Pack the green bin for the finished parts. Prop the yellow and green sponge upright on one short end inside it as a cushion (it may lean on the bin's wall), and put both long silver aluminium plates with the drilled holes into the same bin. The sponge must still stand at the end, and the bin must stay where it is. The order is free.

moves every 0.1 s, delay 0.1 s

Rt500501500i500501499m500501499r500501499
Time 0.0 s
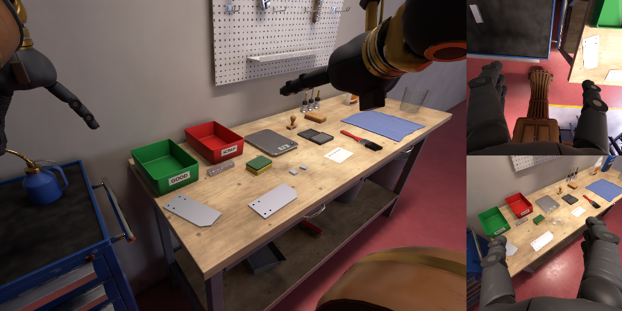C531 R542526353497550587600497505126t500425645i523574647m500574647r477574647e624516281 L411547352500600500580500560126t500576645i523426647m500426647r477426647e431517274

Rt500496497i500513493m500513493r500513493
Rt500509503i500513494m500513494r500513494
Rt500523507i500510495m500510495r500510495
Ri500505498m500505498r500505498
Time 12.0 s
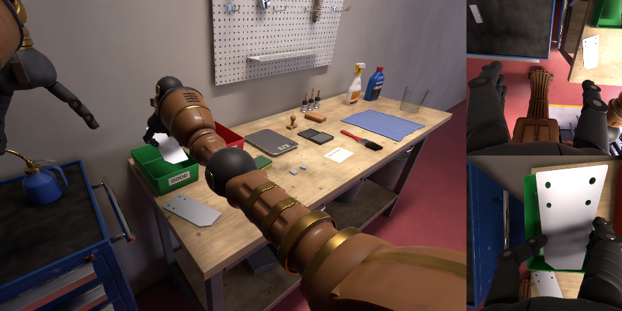C531 R434596431463588529575510566068t500496639i523582643m500582643r477582643e499563343 L411547352500600500580500560126t500576645i523426647m500426647r477426647e431518274

hold
R500497500
hold
hold
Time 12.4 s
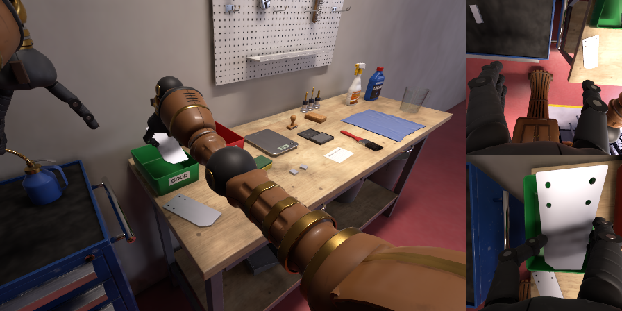C531 R434595431462588529575510566068t500496639i523582643m500582643r477582643e499563343 L411547352500600500580500560126t500576645i523426647m500426647r477426647e431518274

hold
R501508499
R501517499
R501523499500500499500
R501522499
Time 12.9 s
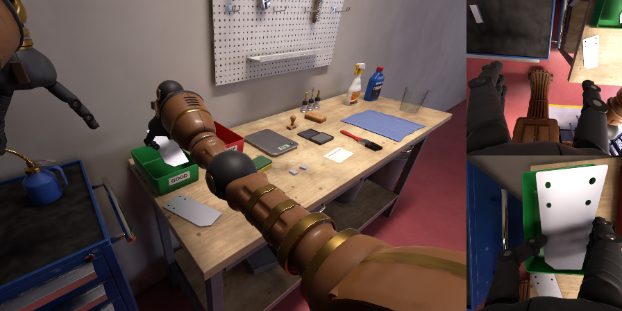C531 R434599431463588529575510566068t500496639i523582643m500582643r477582643e499566343 L411546353500600500580500560126t500576645i523426647m500426647r477426647e431518274

R501521498
R501520498
R501518498
R501517499
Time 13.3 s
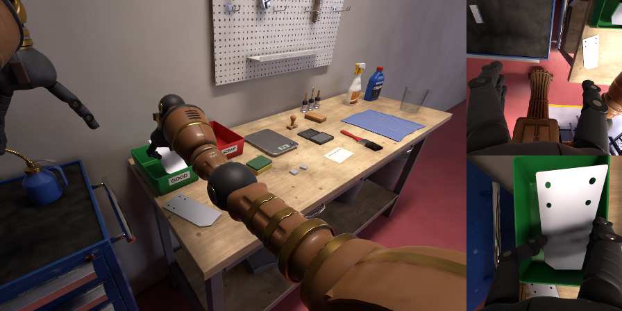C531 R434610431463588529575510566068t500496639i523582643m500582643r477582643e500572342 L411547352500600500580500560126t500576645i523426647m500426647r477426647e431518274

R500516500
R500514500
R499512500501500500500
R498511501502500501500
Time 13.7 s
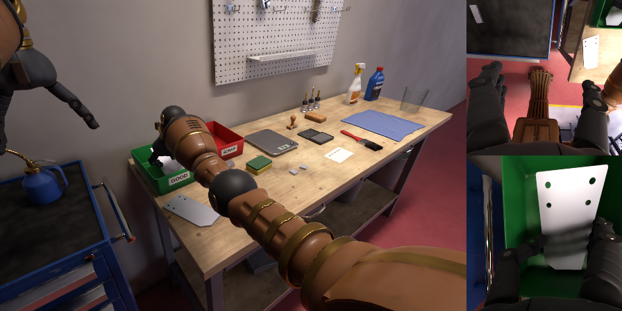C531 R434617431463588528575510566068t500496639i523582643m500582643r477582643e500575341 L411547352500600500580500560126t500576645i523426647m500426647r477426647e431518274

R499511501502500501500
R500511501
R500510501501500501500
R499508501
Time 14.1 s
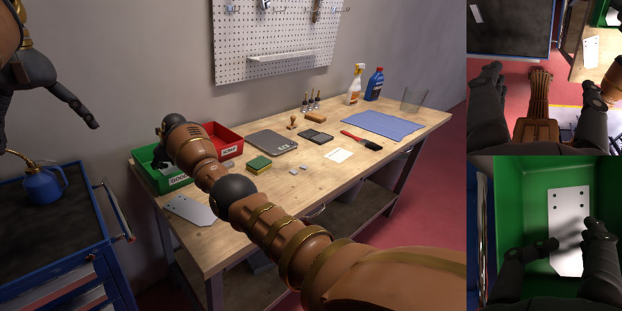C531 R434622432462587530575509566039t500514625i523571648m500571648r477571648e500578341 L411546353500600500580500560126t500576645i523426647m500426647r477426647e431518275

R500500500500500500500
hold
hold
hold
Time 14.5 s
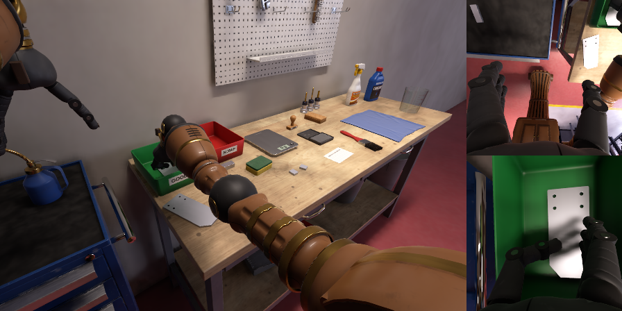C531 R433622432462587532575509566036t500516623i523570648m500570648r477570648e500578341 L411546353500600500580500560126t500576645i523426647m500426647r477426647e431518275

hold
hold
R500498500 L500497500e500497500
R500492500e500492500 L500492500e500492500
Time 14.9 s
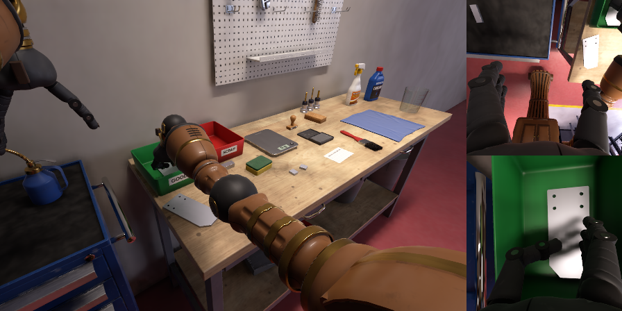C531 R433622432462587531575509566036t500516623i523570648m500570648r477570648e500578341 L411546353500600500580500560126t500576645i523426647m500426647r477426647e431518275

R500485500e500486500 L500486500e500486500
R501478499e500481500 L500479499e499485502
R501473499e500478500 L501474499e499481501
R500472499e500476500 L500472499e500476499
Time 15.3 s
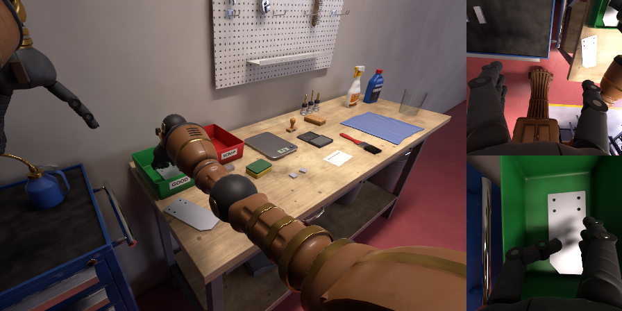C531 R433622432462587531575509566036t500516623i523570648m500570648r477570648e500578341 L411546352500600500580500560126t500576645i523426647m500426647r477426647e431518275

R500474500e500476500 L500473500e500475499
R500477500e500477500 L500477500e500478500
R500477500e500477500 L500478501e500478500
R500477500e500477500 L500477501e500478500
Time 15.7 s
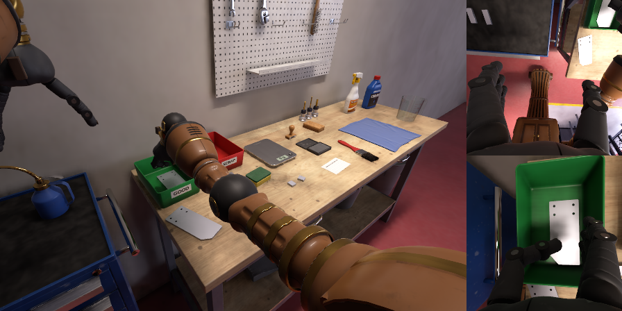C531 R433621432462587531575509566036t500516623i523570648m500570648r477570648e500578341 L411545352500600500580500560126t500576645i523426647m500426647r477426647e431518275

R500477499e500477500 L500476500e500477500
R500477499e500478500 L501477500e500477500
R500477499e500478500 L500477500e500478500
R500477500e500477500 L500477500e500478500
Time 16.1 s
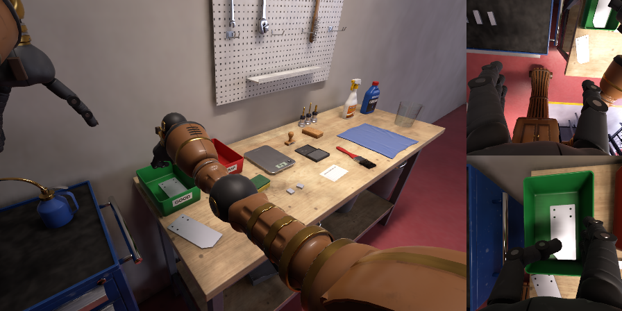C531 R433621432462587531575509566036t500516623i523570648m500570648r477570648e500578341 L411545352500600500580500560126t500576645i523426647m500426647r477426647e431518275

R500480500e500478500 L500479500e500479500
R500484500e500480500 L500484500e501478499
R500491499e500488500 L500491500e501485499
hold
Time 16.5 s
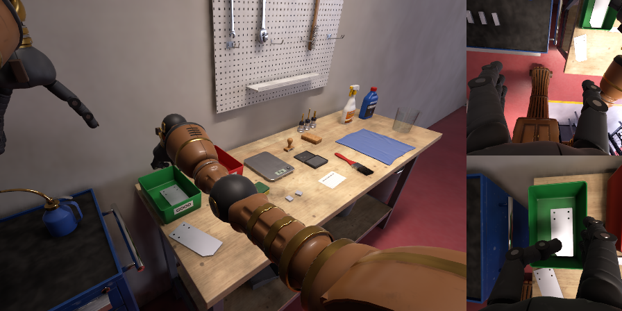C531 R433622432462587531575509566036t500516623i523570648m500570648r477570648e500578341 L411546352500600500580500560126t500576645i523426647m500426647r477426647e431518275

hold
hold
hold
hold
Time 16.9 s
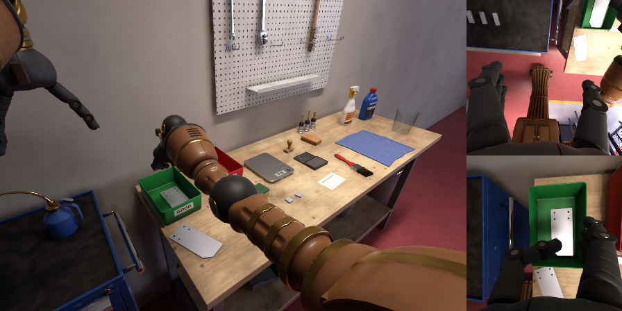C531 R433623432462587531575509566036t500516623i523570648m500570648r477570648e500578341 L411547353500600500580500560126t500576645i523426647m500426647r477426647e431518274

Rt500486513i500513494m500513494r500513494
R501499500t500480516i500514494m500514494r500514494
Rt500479515i500514493m500514493r500514493
Rt500478511i500509495m500509495r500509495
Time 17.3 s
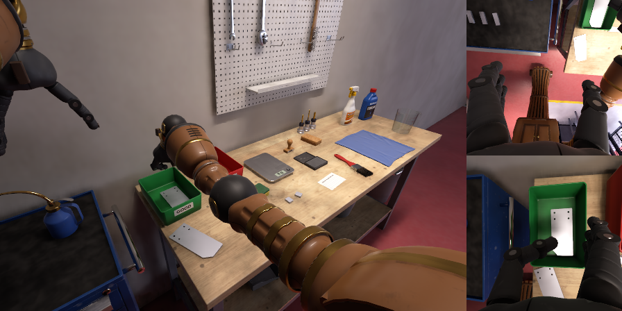C531 R433623432462587531575509566054t500508632i523579645m500579645r477579645e500578341 L411547353500600500580500560126t500576645i523426647m500426647r477426647e431518275

Rt500479508i500505497m500505497r500505497
Rt500481506
hold
hold
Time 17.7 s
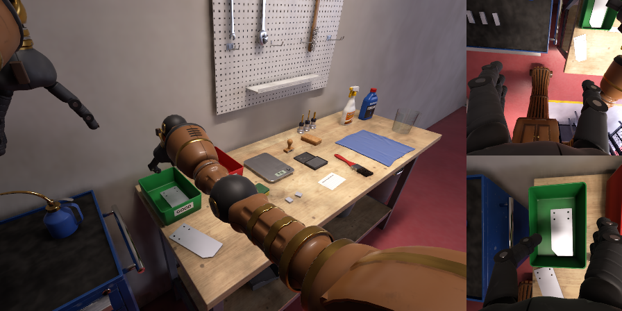C531 R433623432462587531575509566085t500484644i523587640m500587640r477587640e500578341 L411547353500600500580500560126t500576645i523426647m500426647r477426647e431518274

hold
hold
R503506493500499499500
R507513485500497498500
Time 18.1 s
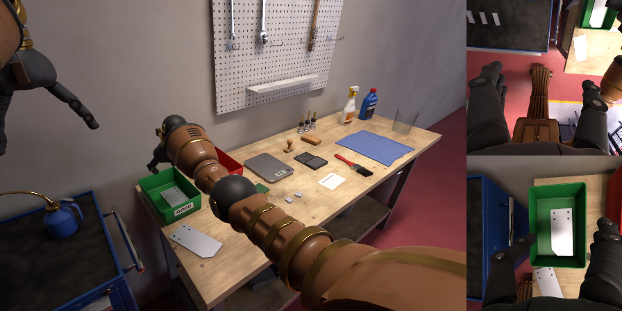C531 R433623432462587531575509566092t500478645i523587640m500587640r477587640e500578341 L411547353500600500580500560126t500576645i523426647m500426647r477426647e431518274

R512518478501496498500
R514518473502496498500
R517522468502496497500
R521524461501495495500
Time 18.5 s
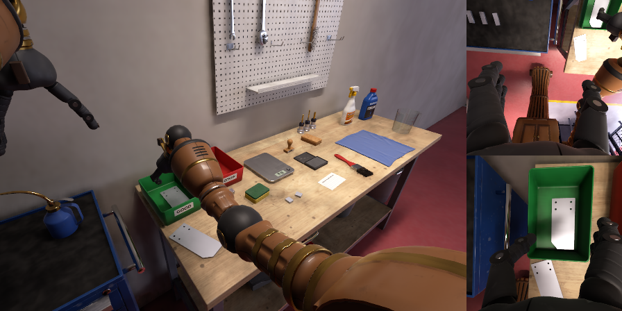C531 R438630423463588531572506570092t500477645i523587640m500587640r477587640e505598335 L411547352500600500580500560126t500576645i523426647m500426647r477426647e431518274

R524526456500494493500
R524526454497494491500
R524527456493494489500
R523528459490492487500
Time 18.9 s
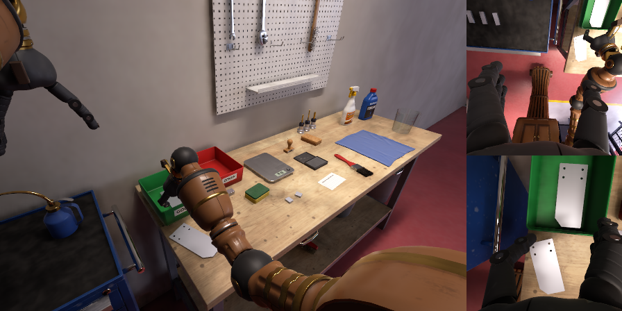C531 R448641405469591528566499575092t500477645i523587640m500587640r477587640e512618323 L411547352500600500580500560126t500576645i523426647m500426647r477426647e431518274

R522528463487492486500
R519527467484493487500
R516525472484494489500
R513521477486494490500
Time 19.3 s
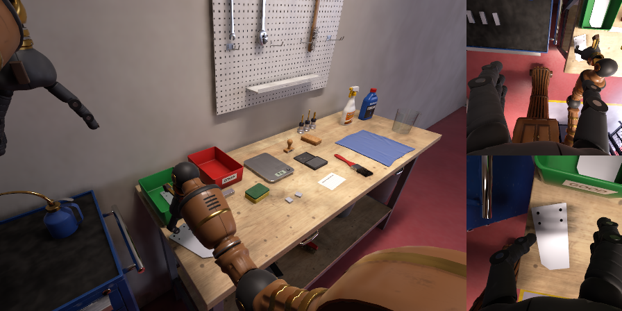C531 R458653389485598509558501582092t500477645i523587640m500587640r477587640e514623317 L411547353500600500580500560126t500576645i523426647m500426647r477426647e431518274

R510514484489496493500
R505506492495498496500
hold
hold
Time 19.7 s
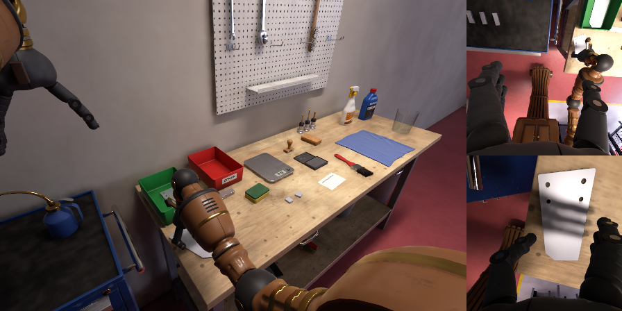C531 R462659381495600494553508584092t500477645i523587640m500587640r477587640e513623317 L411547353500600500580500560126t500576645i523426647m500426647r477426647e431518274

hold
R500508500
R500516499
R501517499
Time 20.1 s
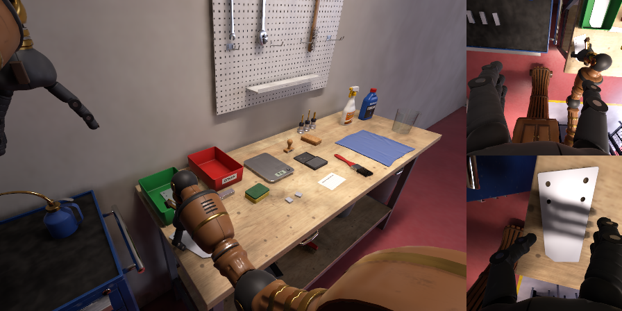C531 R462662381496600493553508584092t500477645i523587640m500587640r477587640e513623317 L411547353500600500580500560126t500576645i523426647m500426647r477426647e431517274

R501512499
R500506499
hold
R500500500t500502498
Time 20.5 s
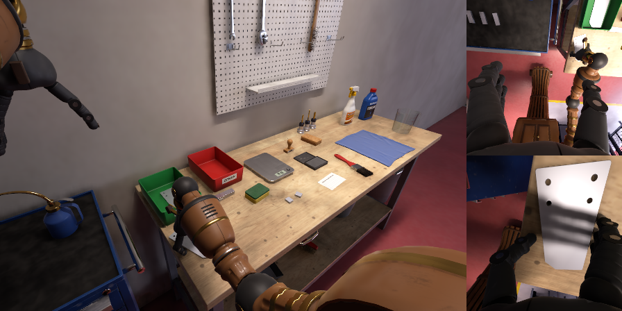C531 R462666381496600494553508584092t500478645i523588640m500588640r477588640e513624316 L411547353500600500580500560126t500576645i523426647m500426647r477426647e431517274

hold
Rt500503497
Rt500500499
Rt500499501
R501501500t500498502
Rt500498502
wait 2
Ri500494503m500494503r500494503
Rt500508500i500489506m500486507r500486507
R500501499499499500500t500515498i500486507m500486507r500486507
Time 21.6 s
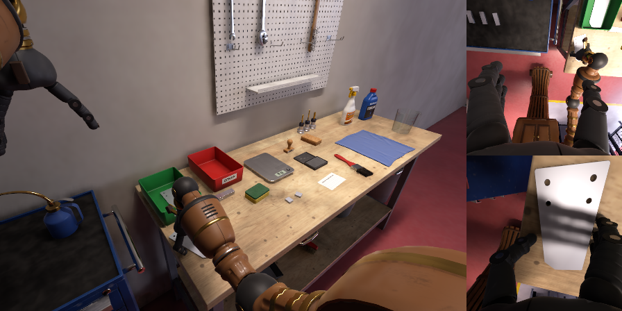C531 R462666381496600494553507584090t500478645i523586641m500586641r477586641e513624316 L411547353500600500580500560126t500576645i523426647m500426647r477426647e431517274

Ri500486506m500486506r500486506
Ri500486506m500486506r500486506
Rt500507498i500485506m500485506r500485506
R499503498
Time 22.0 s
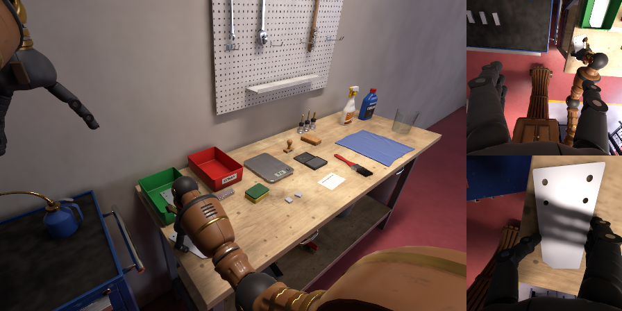C531 R463666382496600494552507585074t500486645i523578645m500578645r477578645e513624316 L411546353500600500580500560126t500576645i523426647m500426647r477426647e431517275

Rm500486505
hold
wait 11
Rt500489500i500510495m500510495r500510495
Rt500489499i500514493m500514493r500514493
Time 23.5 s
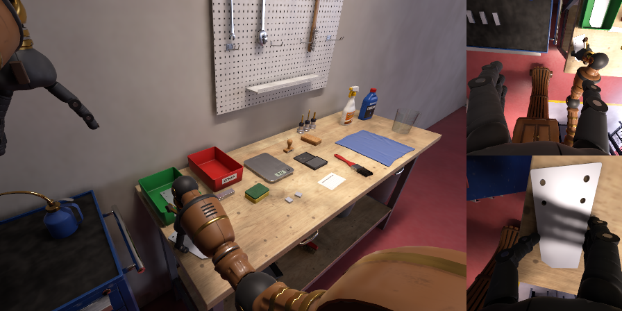C531 R463665382496600494552507585074t500484646i523576646m500576646r477575646e513624316 L411546353500600500580500560126t500576645i523426647m500426647r477426647e431517275

Rt500490498i500514493m500514493r500514493
Rt500493500i500513492m500513492r500513492
Ri500507495
Rt500499501i500500499m500499500r500499500
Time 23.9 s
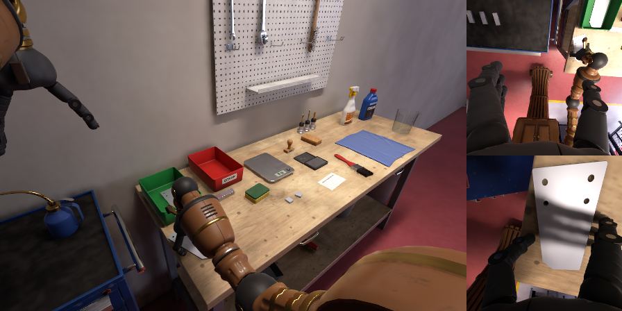C531 R462666381496600493552508585098t500475644i523591638m500590639r477590639e514624316 L411547352500600500580500560126t500576645i523426647m500426647r477426647e431517274

Rt500503501i500496502m500495503r500495503
Rt500505501i500494504m500494504r500494504
Rt500506501
Rt500506501
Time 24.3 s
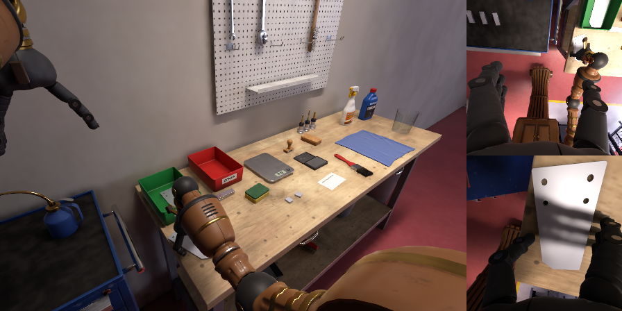C531 R462666381496600493552508585096t500475646i523590639m500589639r477589639e513624316 L411546353500600500580500560126t500576645i523426647m500426647r477426647e431517275

hold
Rt500503500
Rt500501499
R501504501t500500498
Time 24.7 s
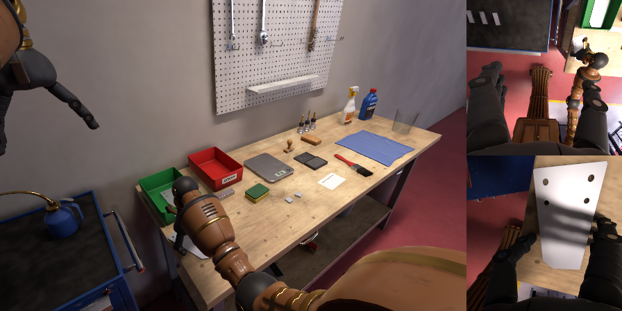C531 R462666381495600493552509585092t500478647i523587640m500587640r477587641e513624317 L411546353500600500580500560126t500576645i523426647m500426647r477426647e431517275

Rt500498497
R500504500t500497496
R500504500t500496498
Rt500498500i500501499r500501499
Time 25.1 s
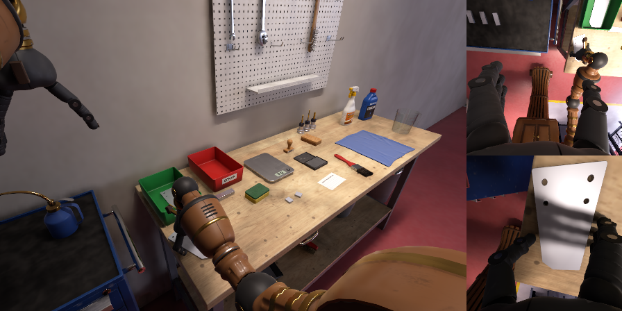C531 R462667381496600493552508585094t500476644i523588640m500588640r477588640e513624316 L411546353500600500580500560126t500576645i523426647m500426647r477426647e431517275

Rt500500502i500502498m500500499r500502498
Rt500506501m500501499
Rt500516498i500492504m500492504r500492504
Rt500521493i500487507m500486507r500487507
